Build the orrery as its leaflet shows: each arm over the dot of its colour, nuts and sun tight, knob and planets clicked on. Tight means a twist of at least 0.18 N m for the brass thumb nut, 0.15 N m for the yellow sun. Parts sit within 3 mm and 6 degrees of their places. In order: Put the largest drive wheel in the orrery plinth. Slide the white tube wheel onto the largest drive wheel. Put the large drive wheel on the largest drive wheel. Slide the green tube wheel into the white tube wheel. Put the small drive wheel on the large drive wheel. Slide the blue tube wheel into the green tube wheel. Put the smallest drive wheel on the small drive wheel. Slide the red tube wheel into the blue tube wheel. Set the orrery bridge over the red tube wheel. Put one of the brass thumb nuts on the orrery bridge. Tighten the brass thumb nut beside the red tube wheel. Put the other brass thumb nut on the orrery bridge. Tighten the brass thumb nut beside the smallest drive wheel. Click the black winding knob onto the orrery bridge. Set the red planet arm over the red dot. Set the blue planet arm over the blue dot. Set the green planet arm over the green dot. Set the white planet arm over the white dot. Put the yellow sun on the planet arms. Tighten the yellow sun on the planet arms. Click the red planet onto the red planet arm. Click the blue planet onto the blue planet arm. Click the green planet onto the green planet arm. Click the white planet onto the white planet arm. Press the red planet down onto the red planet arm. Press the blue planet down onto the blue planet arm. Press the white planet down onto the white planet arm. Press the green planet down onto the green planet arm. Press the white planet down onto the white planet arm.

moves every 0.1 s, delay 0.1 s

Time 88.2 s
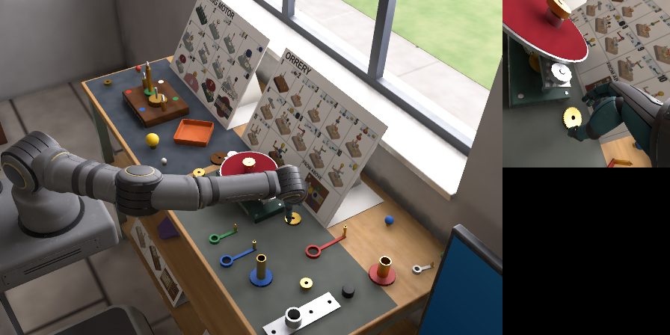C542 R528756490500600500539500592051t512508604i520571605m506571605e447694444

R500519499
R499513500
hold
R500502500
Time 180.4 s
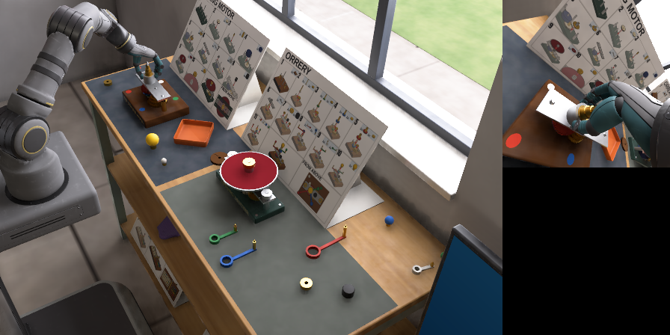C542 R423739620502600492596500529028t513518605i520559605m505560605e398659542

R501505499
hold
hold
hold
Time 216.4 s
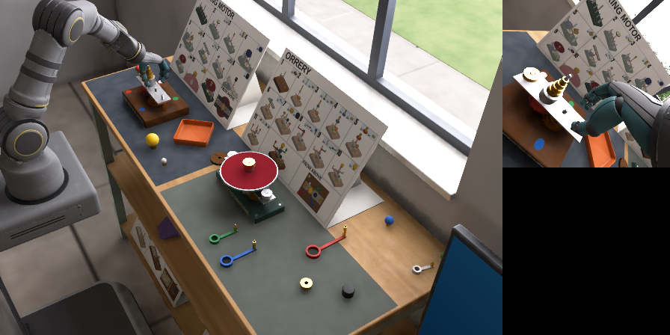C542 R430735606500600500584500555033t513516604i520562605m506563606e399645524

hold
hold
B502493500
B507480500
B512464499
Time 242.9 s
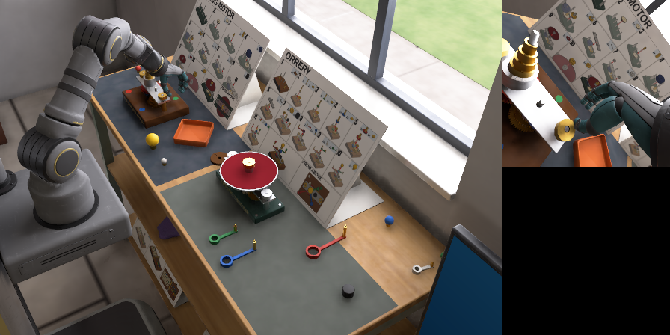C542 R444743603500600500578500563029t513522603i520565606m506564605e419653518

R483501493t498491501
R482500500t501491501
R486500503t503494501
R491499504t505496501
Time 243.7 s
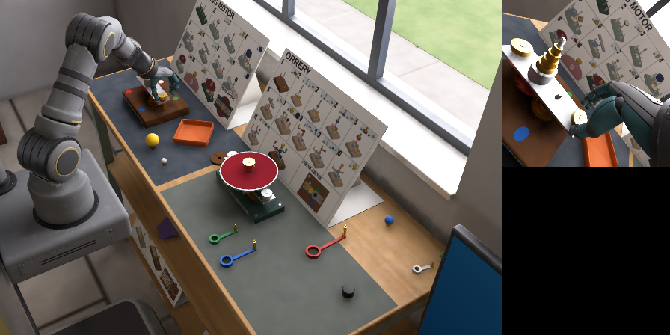C542 R437743601500600500577500563040t513511605i520565606m506564605e416651518

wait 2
R501499501t499503500
R499499505t499503499
R498499510t499504499
R500500514
R504500516t501505499
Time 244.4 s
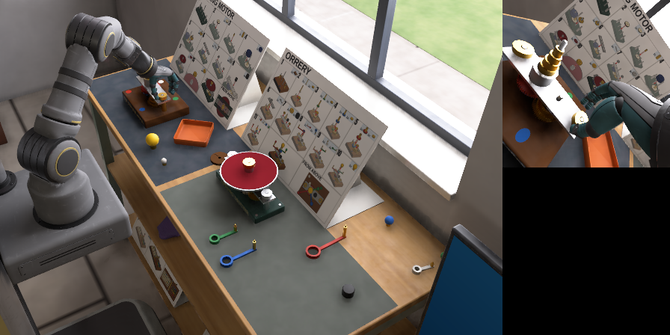C542 R437743602500600500577500563039t512512605i520565606m506564605e416652518

R511499515
R516499511t501507500
R520499503t500507500
R521500496
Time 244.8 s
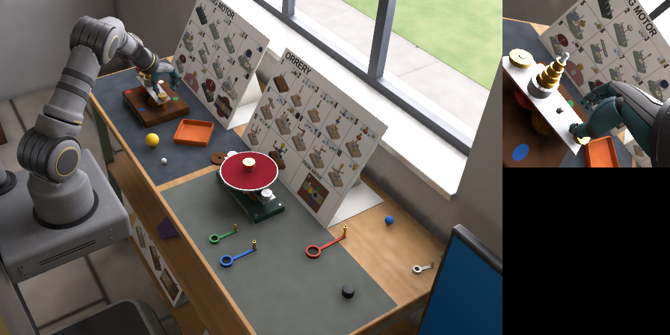C542 R438743607500600500577500563039t514513604i520565606m506564605e417655521

R518500488
R513500482t495502500
R505500479t494499500
R497501480t494496500
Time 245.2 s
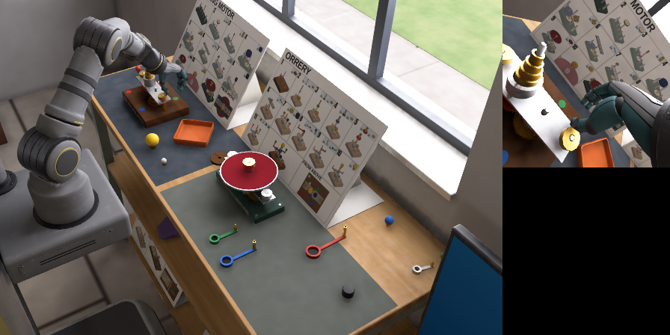C542 R443743605500600500578500563030t516521604i520565606m506564605e419654520

R489501484t495493500
R484501490t497491501
R482500497t499489501
R483500502t502489501
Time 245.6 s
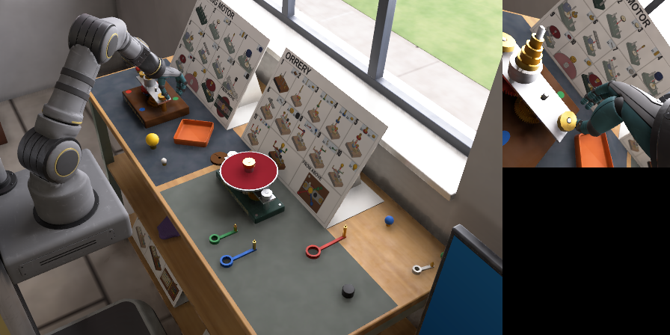C542 R442743600500600500578500563030t508521603i520565606m506564605e417651517

R487500504t504491501
R492500503t507495501
Rt505499500
Rt502503500
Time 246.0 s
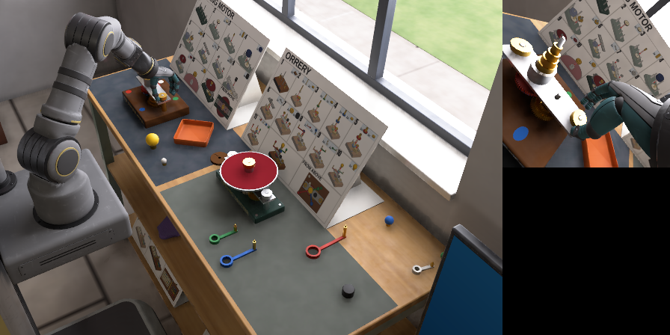C542 R437743601500600500577500563041t511510605i520565606m506564605e416651518

Rt501504500
Rt500504500
hold
Rt500504500
R500499502
R498500507t500504500
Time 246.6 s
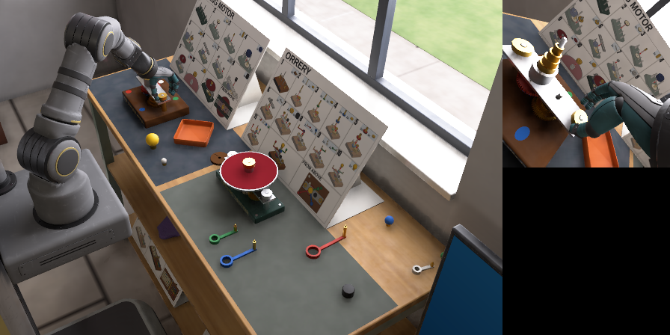C542 R437743601500600500577500563039t513512605i520565606m506564605e416651518

R499500513t500504500
R502500517t500505500
R508499516t500505499
R514499514t500507499
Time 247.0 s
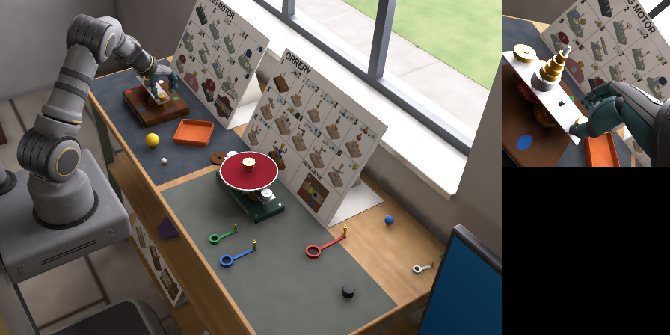C542 R436743604500600500577500563040t512511605i520565606m506564605e416653520

R519500508t500507499
R522500500t498506499e512505499
R521500492
R516499484t497501500
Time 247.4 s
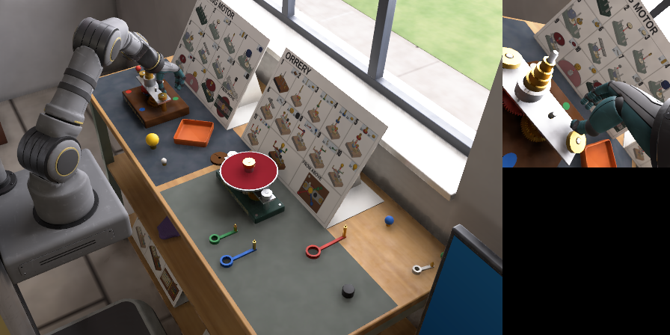C542 R441743608500600500577500563033t515518604i520565606m506564605e418656521

R507499480t499497501
R498499479t500496501
R491500482t500495501
R485500487t500493501
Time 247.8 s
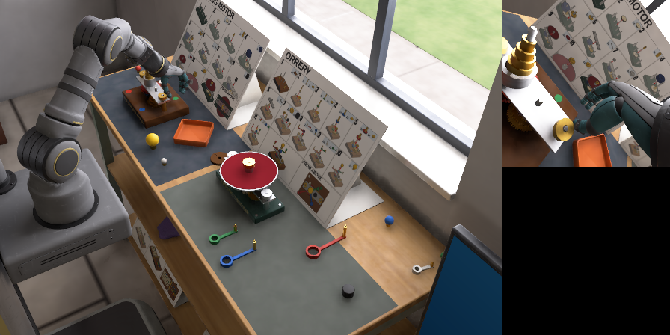C542 R445743602500600500577500563031t512521604i520565606m506564605e420653518

R482500494t501493500
R480500500t502492500
R480500502t503489501
R480500500t505486501
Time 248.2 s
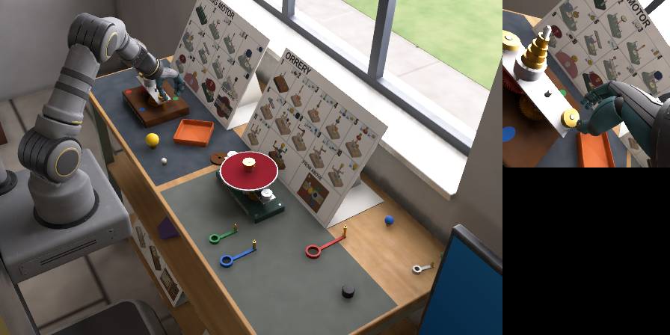C542 R441743600500600500578500563028t509523603i520565606m506564605e417651517

R482500498500494500500t509483502
R487500498500483500500t512484502
R497500498500473500500t504497500
R501500498500467500500t499505500
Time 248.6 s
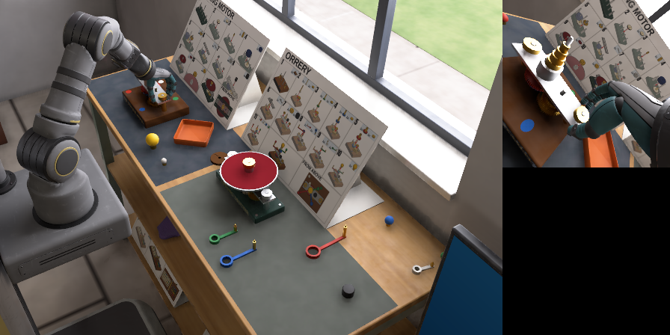C542 R435743599500600500571500570044t515507605i520565606m506564605e416650516

R501499499501470500500t497507500
hold
hold
hold
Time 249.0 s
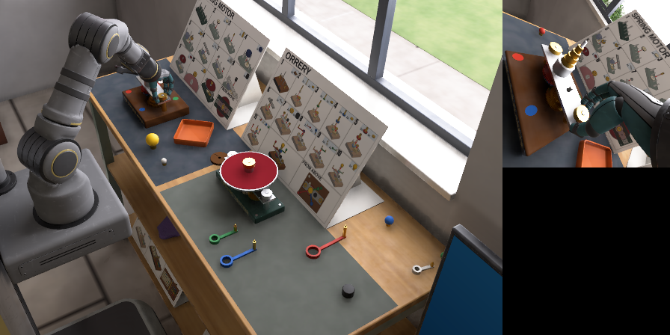C542 R435743599501600500547499588038t513514605i520565606m506564605e420649513

Rt500505500i500493500m500495500
hold
Rt500505500i500493500m500494500
Rt500505500i500493500m500494500
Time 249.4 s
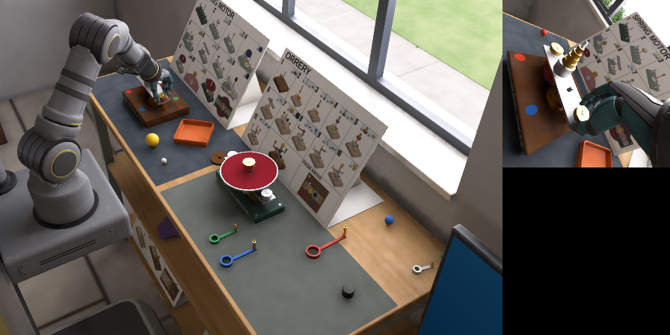C542 R435743599500600500547499588029t513518605i520559606m506559605e420649512

Rt500505500i500493500m500494500
Rt500505500i500497500m500494500
Rt500506498i500495498m500497498
Rt501515496i499491497m499494497
Rt502521493i498488496m499491496
Rt502517495i498490497m500493497
Ri498489497m500492497
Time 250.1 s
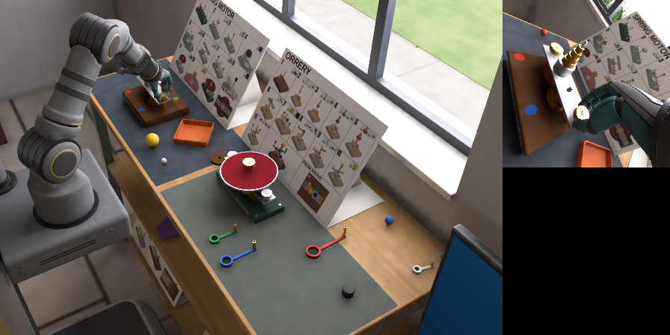C542 R436744599500600500547499588020t512522604i520554606m505554605e420649513

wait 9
R500499499500505500500
R500499499500511500500
R500499499499518500500
R500499499500523500500t504518495i498488496
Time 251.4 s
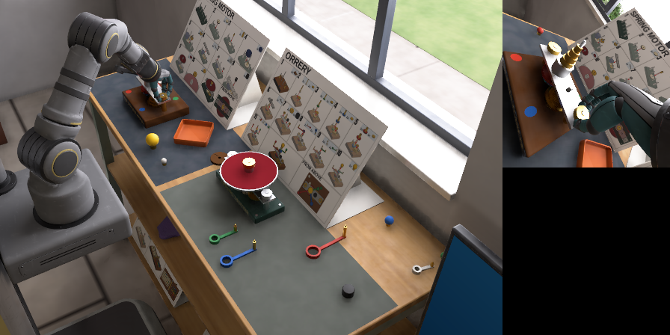C542 R435744599500600500552499585020t511522604i520554606m505555605e419649513

R501499499500526500500t505520494i498487496m499490496
R501499499500526500500t506523492i498487495m499489495
R501499498500527500500t506523492i498487495m499488495
R502499498500526500500e495508511
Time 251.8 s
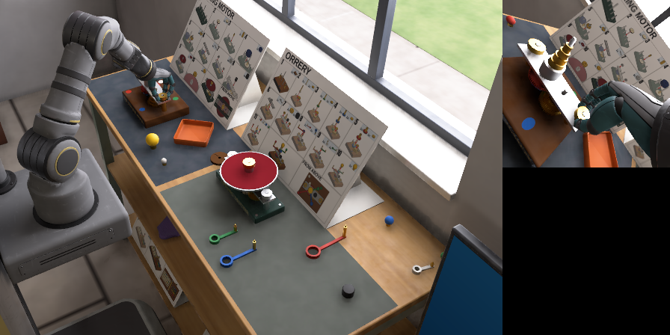C542 R435744600500600500573500568018t511523604i521552605m505555605e415649516

R502499498500527500500m500487495
R502499497500526500500
R502499497499522500500t509523492
R502499497499517500500
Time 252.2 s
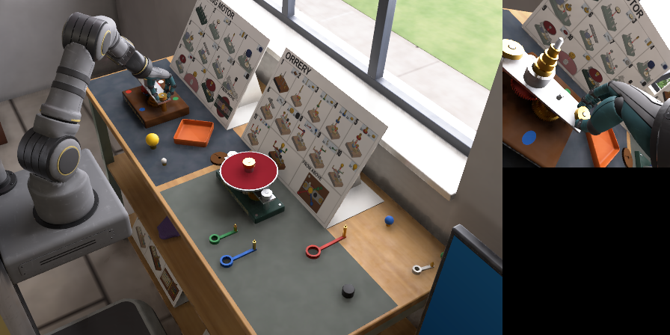C542 R435744600500600501589500546018t509523604i521551605m507556606e414652520

R502499497499512500500t510522492m498485494
R502499497500510500500
R502499497500510500500t511523492
R500499499500500500500
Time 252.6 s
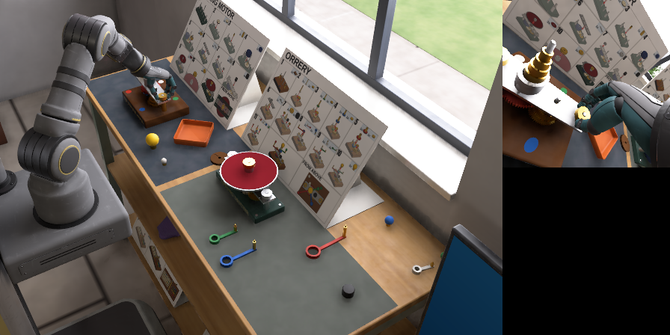C542 R435743600500600500594500534017t509523604i521551605m507556606e413654522

hold
Rt512523491m498485493
hold
R501499498
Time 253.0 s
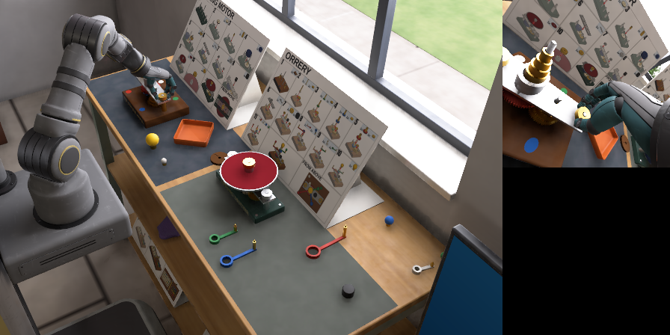C542 R435744600500600500594500535017t511523604i521551605m506556606e412654522

Rt510522492
Rt505510498i498495499m499493498
R502499496t499500500i500501500m500500501
Rt499499500m500501500
Rt500499500i500501500m500501500
Rt500498499i500501499m500502499
Rt500497499i500502499m500503499
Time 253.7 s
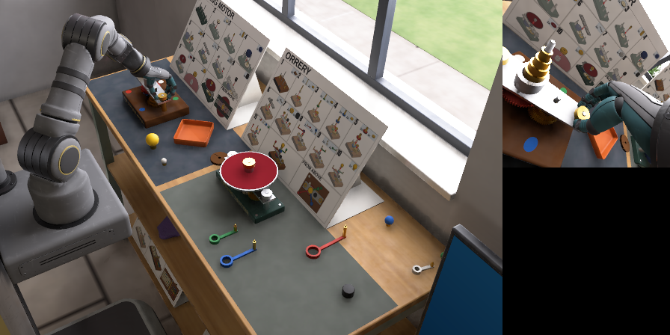C542 R435743600500600500594500535022t512521604i522553606m506559606e412653522

Rt500494500i500509499m500506499
Rt501496501i499510500m500503500
R501497498i498508500m499501500
R501488498i498502500
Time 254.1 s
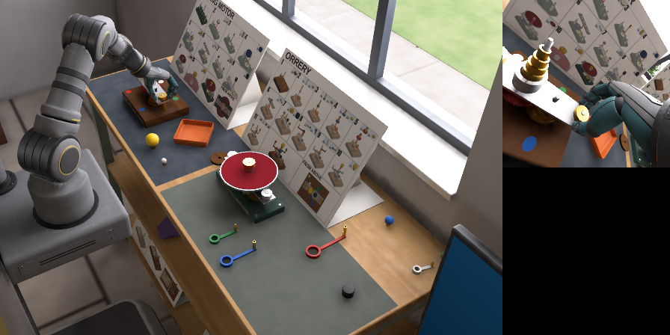C542 R435743599500600500594500534033t512516604i522561605m506563605e413653522

R504478494t500497500i499502501m500503500
R512468484500502500500m500503500
R521463471500504500500i500501500
R531465458500505500500
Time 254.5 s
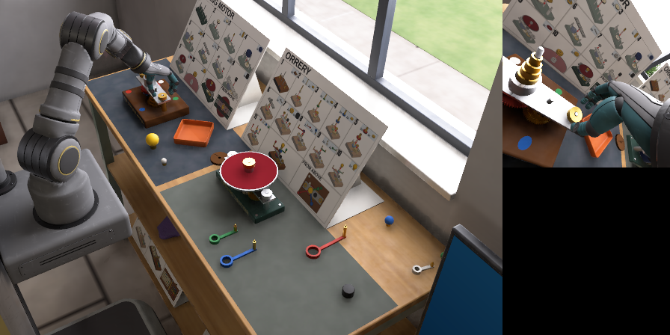C542 R436738598500600500594500534038t512514605i520565606m506565606e412650519

R537471449500506500500
R541478443500506500500
R542484441499507500500
R543488441499507500500
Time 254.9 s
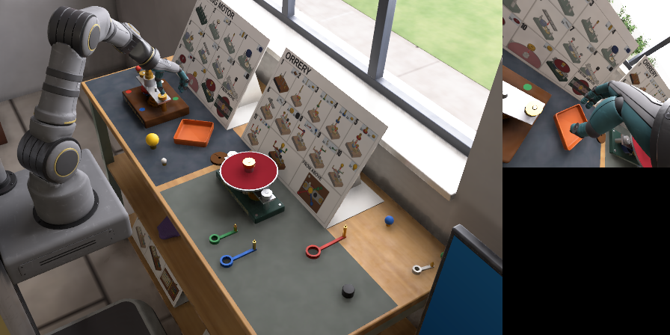C542 R447728584500600501596500529040t512513605i520565605m505566606e411641506

R543492441499507500500
R543494440500507500500
R543496440500507501500
R543497440500507500500
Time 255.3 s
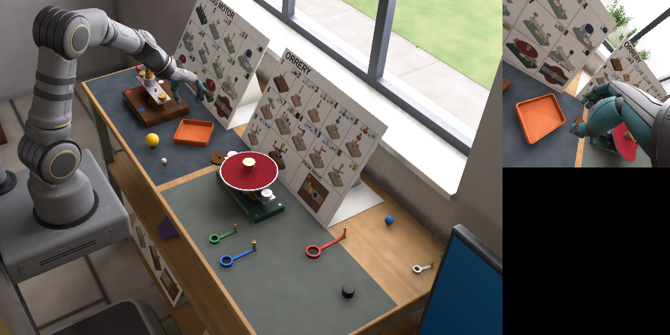C542 R460725565500600500598500521040t512513605i520565605m505566606e409636495

R543498440499507500500
R543499440499507500500
R543501440500507500500
R543502440500507500500
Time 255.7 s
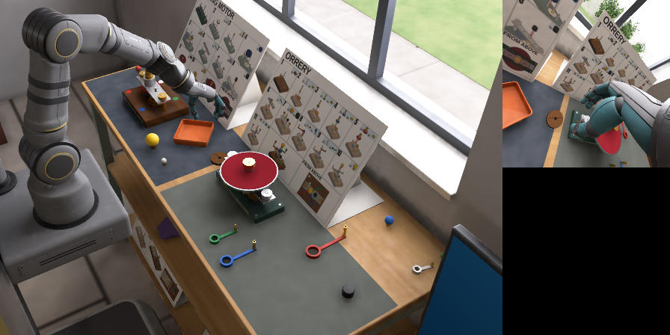C542 R474725546500600500599500514040t512513605i520565605m505566606e407634489

R543503440500507500500
R543503440500507500500
R544504441500507500500
R544505441500507500500
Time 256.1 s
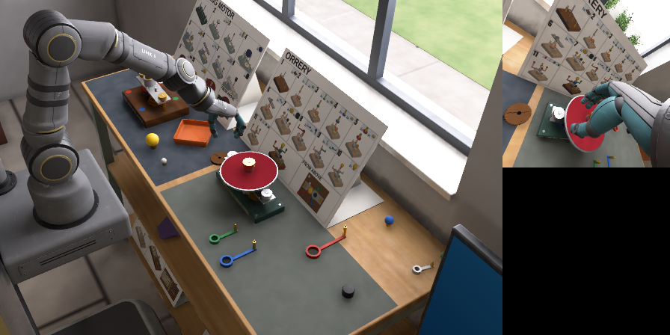C542 R488725527500600500600500506040t512513605i520565605m505566606e409634485

R543506441500507500500
R543506440499507500500
R543507440499507500500
R543508440500507499500e530511485
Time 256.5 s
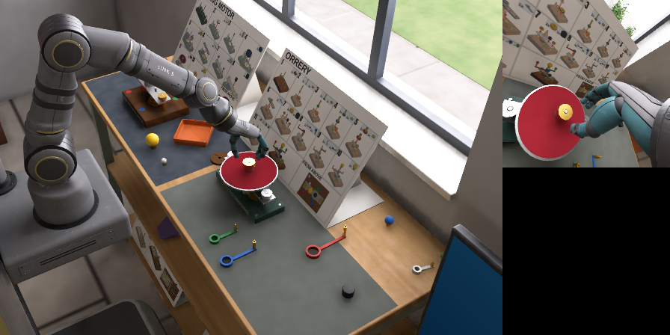C542 R501727508499600500600501499040t512513605i520565605m505566606e415635483

R543509441500507499500e531513481
R542510440500507499500
R542511441500507500500
R542512441500507500500
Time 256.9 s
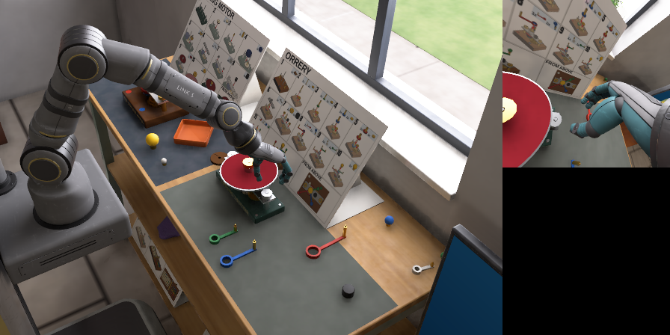C542 R513730492500600500600500492040t512513605i520565605m505566606e425639478

R543513441500507500500
R542514441500507499500
R542515441500507499500
R541517443500507499500
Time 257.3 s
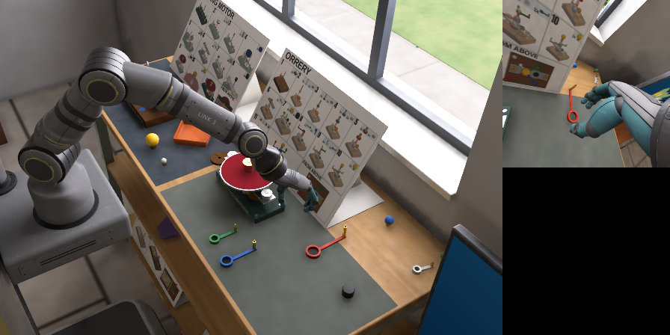C542 R529734471499600500599501484040t512513605i520565605m505566606e435647470

R541519443499506499500
R541521444499506499500
R541524445499506499500
R539528448500506499500
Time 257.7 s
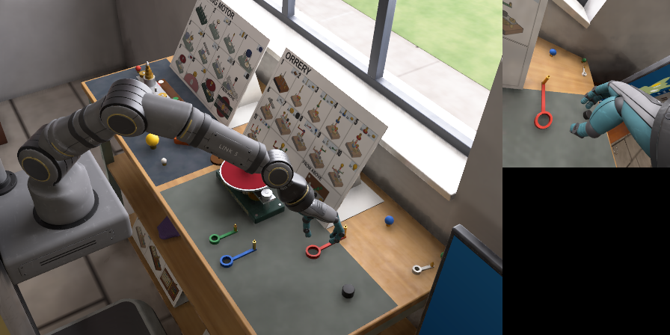C542 R542740452499600500597501477040t512513605i520565605m505566606e445659461

R535532453500506499500
R525533465
R517530477499503499500
R509520490
